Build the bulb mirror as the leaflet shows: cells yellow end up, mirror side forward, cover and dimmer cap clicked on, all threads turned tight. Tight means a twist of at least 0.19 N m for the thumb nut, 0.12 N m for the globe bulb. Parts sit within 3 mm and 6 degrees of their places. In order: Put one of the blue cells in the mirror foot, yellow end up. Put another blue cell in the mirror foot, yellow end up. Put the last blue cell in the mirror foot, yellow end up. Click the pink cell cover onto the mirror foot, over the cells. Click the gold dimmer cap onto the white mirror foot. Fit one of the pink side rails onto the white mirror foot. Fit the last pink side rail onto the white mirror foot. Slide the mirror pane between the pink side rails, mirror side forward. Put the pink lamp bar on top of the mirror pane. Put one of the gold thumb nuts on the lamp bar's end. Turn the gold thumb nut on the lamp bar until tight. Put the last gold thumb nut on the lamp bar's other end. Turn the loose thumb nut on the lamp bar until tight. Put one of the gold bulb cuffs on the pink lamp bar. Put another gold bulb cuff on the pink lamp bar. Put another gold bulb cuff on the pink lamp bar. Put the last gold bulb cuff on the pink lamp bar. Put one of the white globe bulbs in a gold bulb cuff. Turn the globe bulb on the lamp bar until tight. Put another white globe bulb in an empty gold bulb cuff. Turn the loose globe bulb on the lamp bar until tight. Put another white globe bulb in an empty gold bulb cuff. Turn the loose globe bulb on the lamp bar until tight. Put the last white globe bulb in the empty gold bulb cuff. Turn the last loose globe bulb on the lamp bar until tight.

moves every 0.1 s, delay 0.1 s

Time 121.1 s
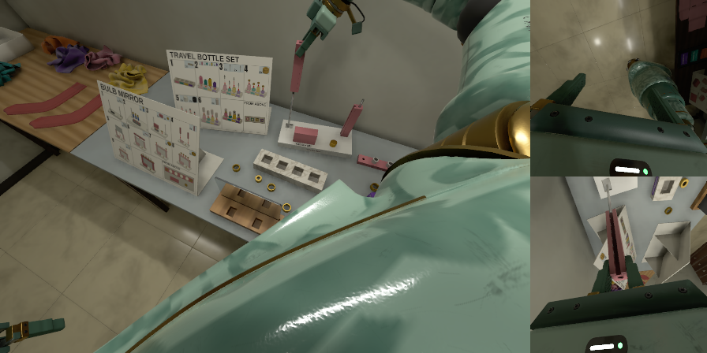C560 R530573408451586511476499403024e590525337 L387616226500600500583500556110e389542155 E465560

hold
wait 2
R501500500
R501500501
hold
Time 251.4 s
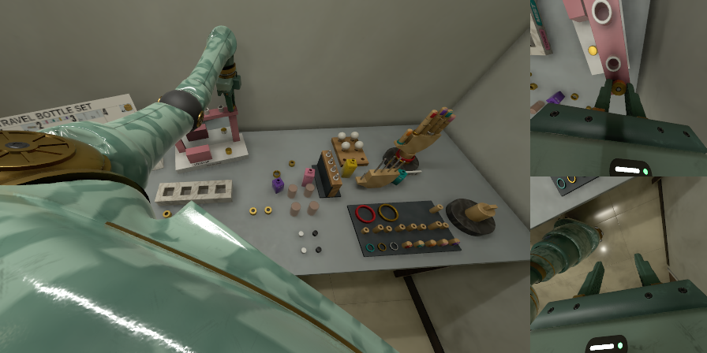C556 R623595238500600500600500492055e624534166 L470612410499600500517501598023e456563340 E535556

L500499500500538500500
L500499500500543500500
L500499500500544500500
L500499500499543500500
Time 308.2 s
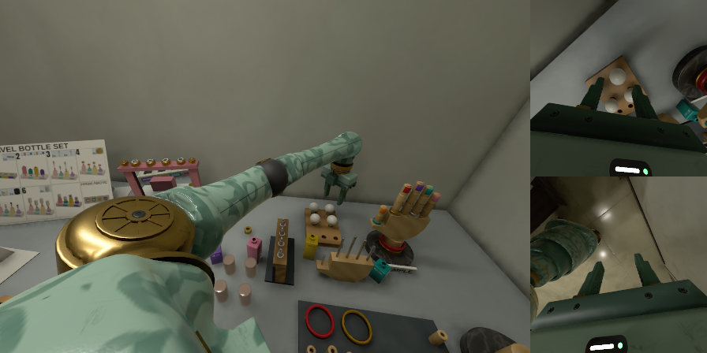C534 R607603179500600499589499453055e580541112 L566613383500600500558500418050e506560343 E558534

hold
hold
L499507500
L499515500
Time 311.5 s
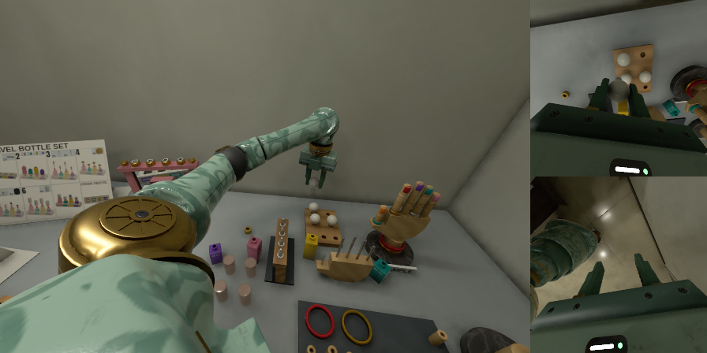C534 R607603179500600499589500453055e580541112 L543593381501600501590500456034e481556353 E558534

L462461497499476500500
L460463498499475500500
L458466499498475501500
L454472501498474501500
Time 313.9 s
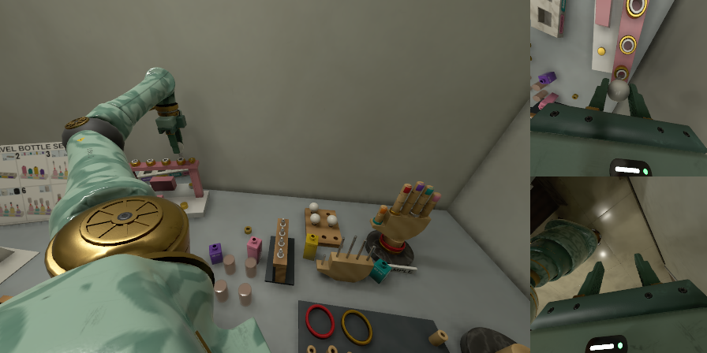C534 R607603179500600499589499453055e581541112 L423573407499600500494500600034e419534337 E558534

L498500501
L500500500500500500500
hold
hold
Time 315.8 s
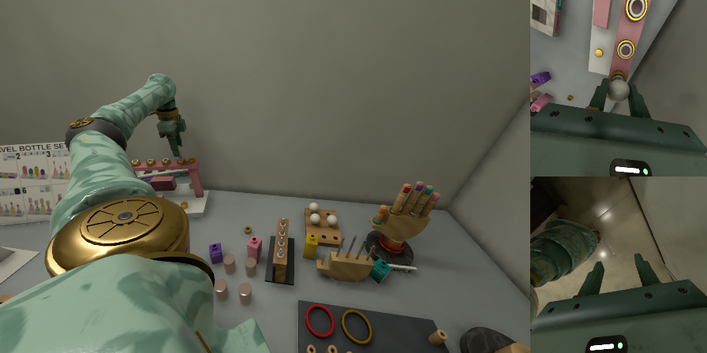C534 R607603179500600499589499453055e581541112 L422577409499600500491499600034e420534337 E558534

L500500500500500500500
L501500501
hold
hold
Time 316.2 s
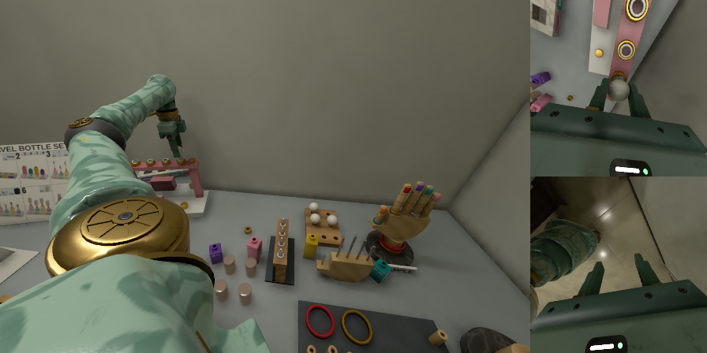C534 R607603179500600499589499453055e581541112 L422578408499600500491500600034e419534337 E558534

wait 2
L501500501500501500500
L501500501500512500500
L501500501500525500500
L501500501500538500500
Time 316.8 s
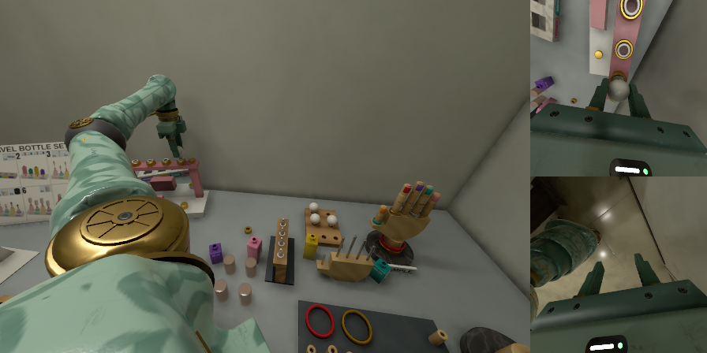C534 R607603179500600499589499453055e581541112 L422578409499600500504500600034e419534337 E558534

L501499501500547500500
L501499501500552500500
L501499501500553501500
L501499501500553501500
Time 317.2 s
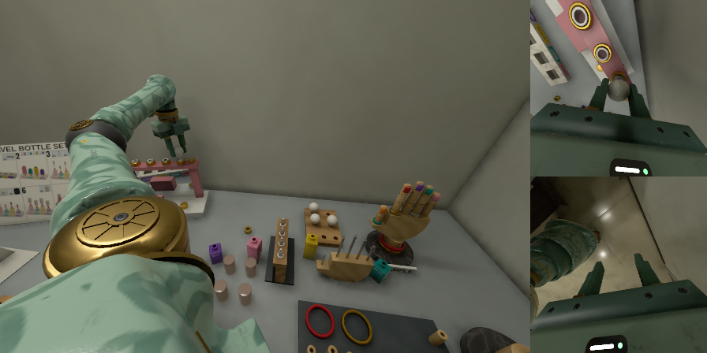C534 R607603179500600499589499453055e581541112 L422578409499600501567500574034e419535337 E558534

L501499500500553501500
L501499500499553501500
L500500500499553501500
L500500500500553501500
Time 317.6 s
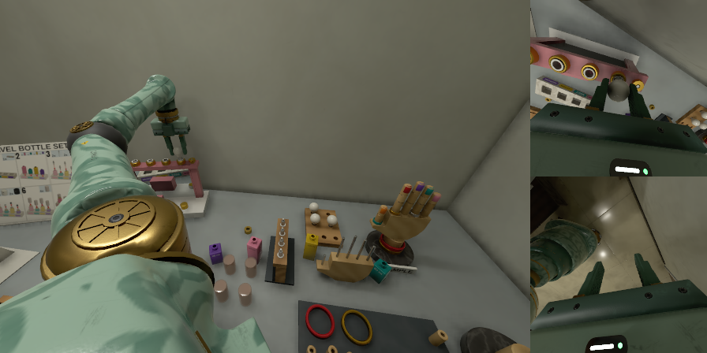C534 R607603179500600499589499453055e581541112 L422578409500600501600500504034e419536337 E558534

L500499500500552501500
L500499501500552501500
L500499501500552501500
L500499501500552501500
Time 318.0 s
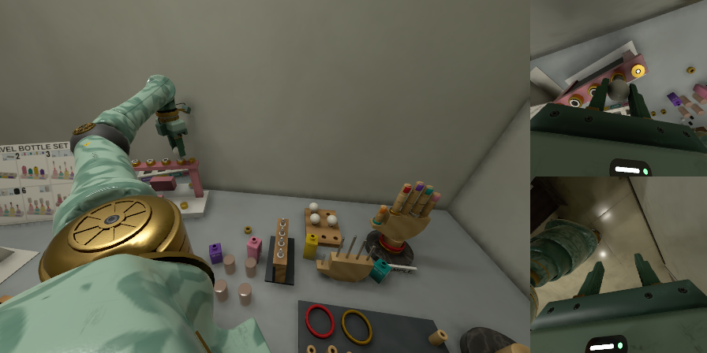C534 R607603179500600499589499453055e581541112 L422578409500600500573500432034e420537338 E558534

L500500501500552501500
L500500501500552501500
L500500501500553500500
L500500501500553500500
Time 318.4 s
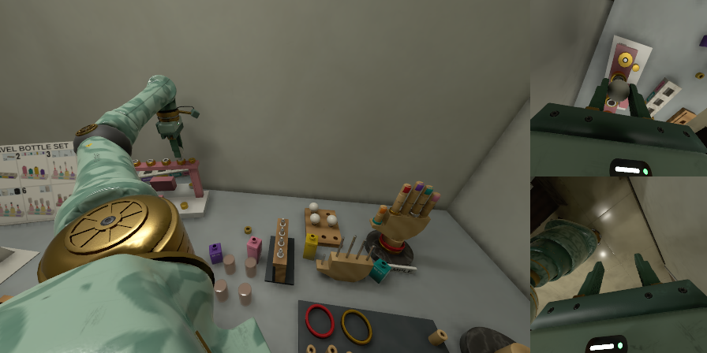C534 R607603179500600499589499453055e581541112 L422578409500600499503499400034e421538338 E558534

L500500501500552500500
L500500501500552501500
L500500501500552501500
L500500502499546501500
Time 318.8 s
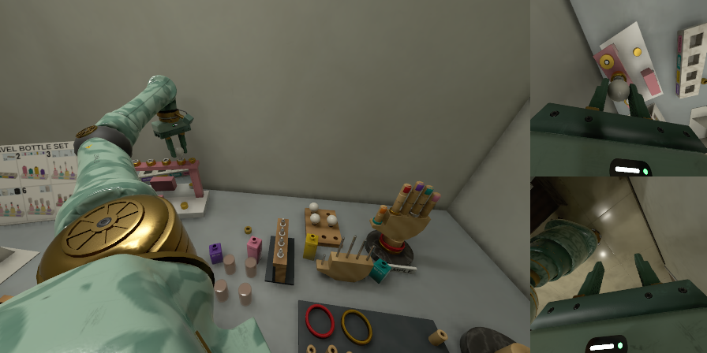C534 R607603179500600499589499453055e581541112 L422578408499600499431499428034e421538338 E558534

L500500501499537501500
L501500501500522501500
L501500501500509501500
hold
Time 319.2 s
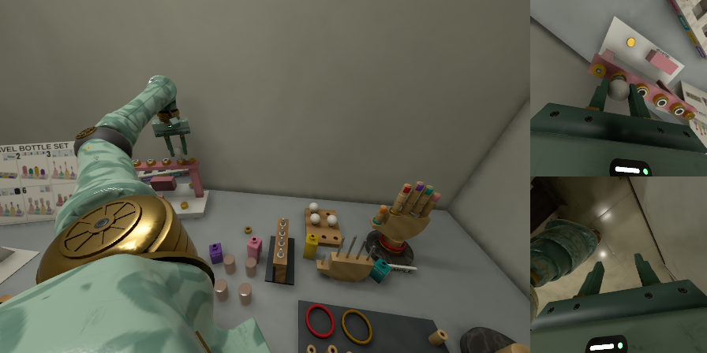C534 R607603179500600499589499453055e581541112 L422578408499600499406499466034e420539338 E558534

hold
L500500501500500500500
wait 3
L500500500500500500500
hold
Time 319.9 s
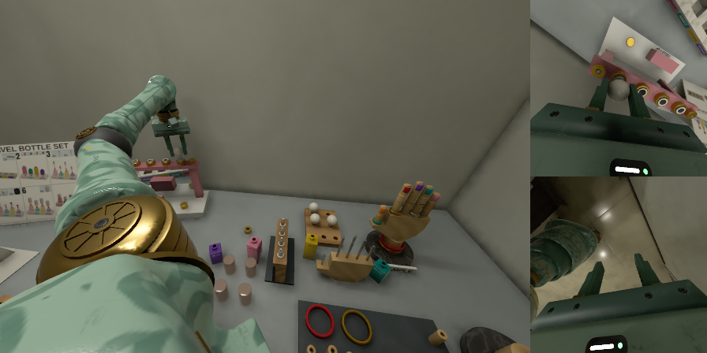C534 R607603179500600499589499453055e581541112 L422578408499600499406499467034e420539338 E558534

hold
hold
L500500501500498501512
L501500502500495501500
L501500502500485501500
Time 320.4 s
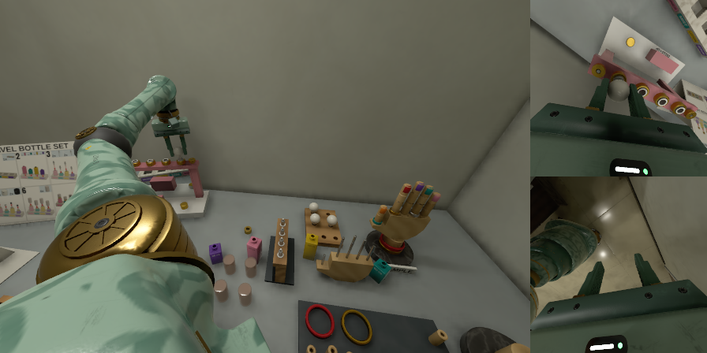C534 R607603179500600499589499453055e581541112 L422578408499600499406498466046e420539338 E558534

L500500501500472501500
L500500500501459500500
L500499500501450500500
L500499500501446500500
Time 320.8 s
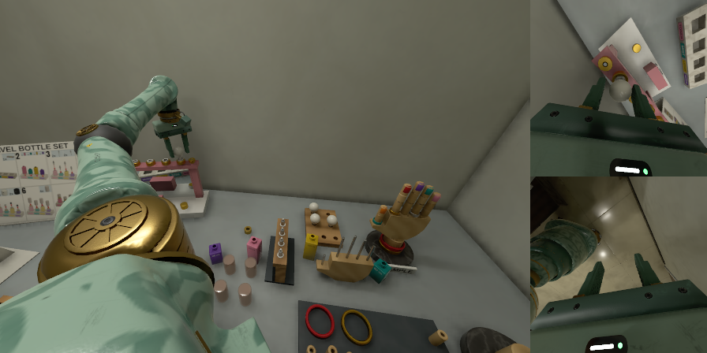C534 R607603179500600499589499453055e581541112 L423578409498600500433498426046e421538338 E558534

L500500500501445500500
L500500500501445500500e500499501
L499500500501445500500
L500500501500445500500
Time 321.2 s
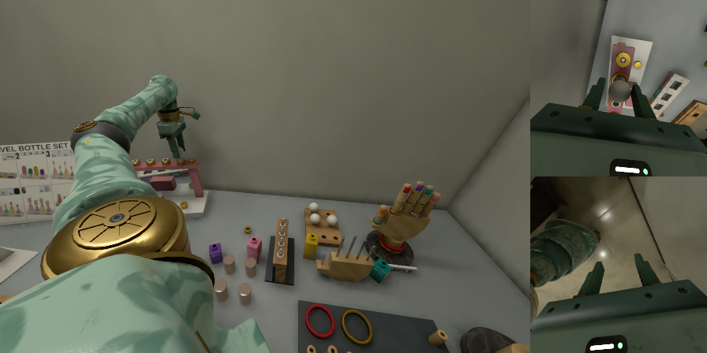C534 R607602179500600499589499453055e581541112 L423578409498600500510500400046e420536338 E558534

L499500500500446500500
L500500500501445501500
L499499499501445501500e499499499
L499499499501445500500
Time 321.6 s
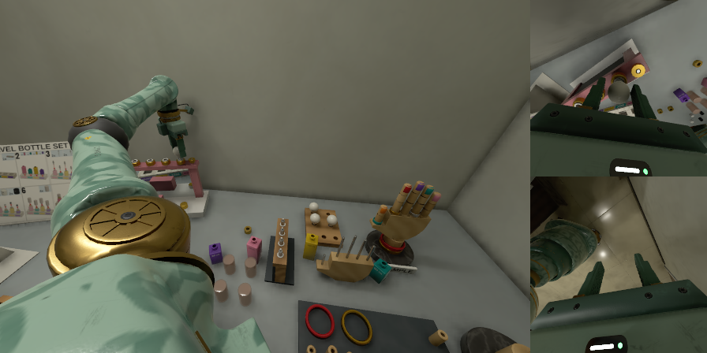C534 R607602179500600499589499453055e581541112 L422578409497600500580502440046e420534338 E558534

L500500500501445500500
L500500500501446500500
L500500499501445500500
L499500499501445500500
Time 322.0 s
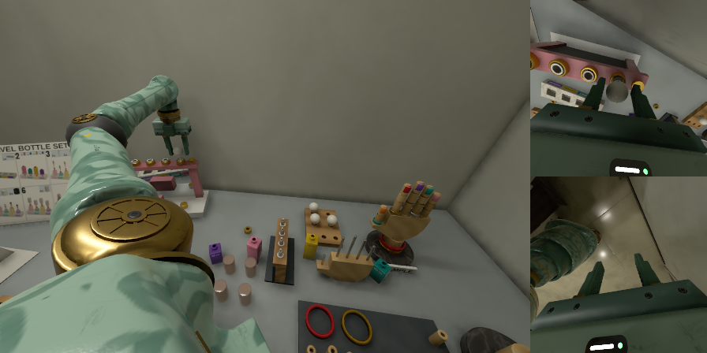C534 R607602179500600499589499453055e580541112 L422578409498600500598502519046e420533338 E558534

L499500499501447500500
L500499500501455500500e500498500
L500499500500466500500
L500500500500481500500
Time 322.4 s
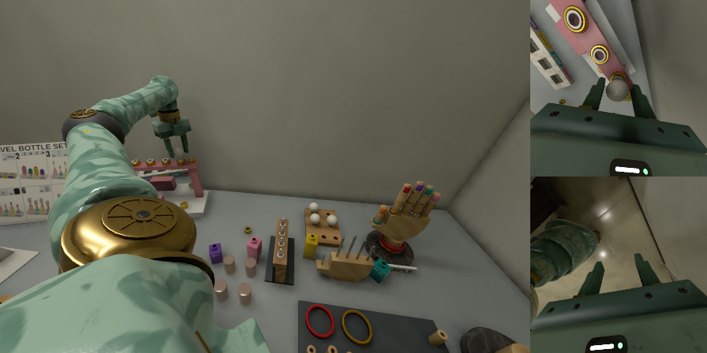C534 R607603179500600499589499453055e581541112 L422578409498600499561502580046e420531337 E558534

hold
hold
L500499499500500500460
L500499500500500500460
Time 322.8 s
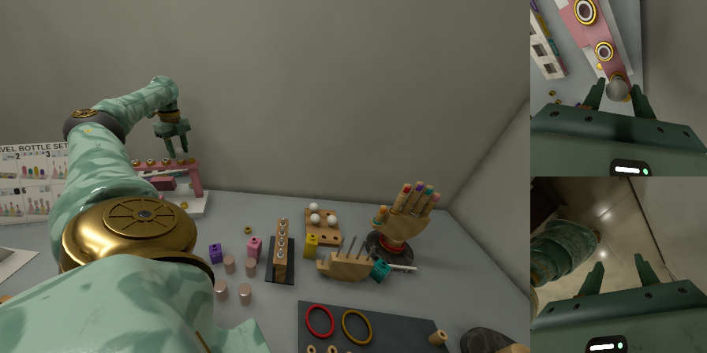C534 R607603179500600499589499453055e581541112 L422578409498600499552502586046e421530338 E558534

L500500500500503499461
L501500501500515499500
L500500501500529500500
L500500501500542499500
